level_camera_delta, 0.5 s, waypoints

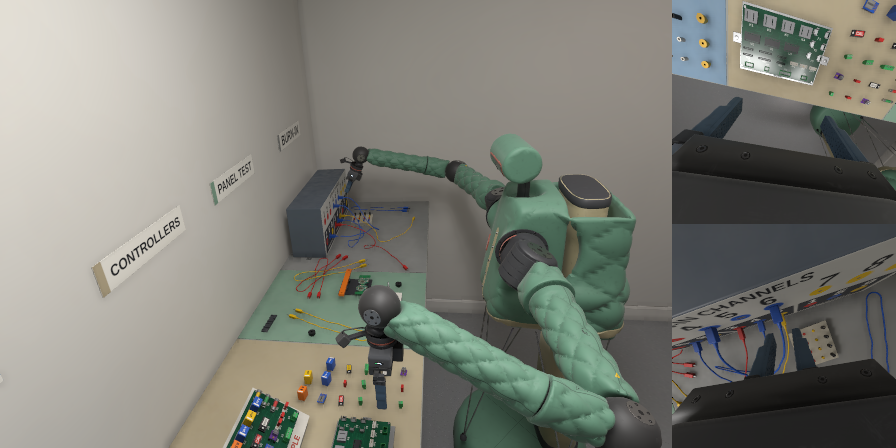R -11 769 2202, -40 91 13, 30 -1 96, 24. L 40 732 747, 0 100 0, 20 0 98, 110. Base. Camera 987, -4 40 91, 100 10 0

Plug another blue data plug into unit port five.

R630509502500570501507 L500500500 B500500500
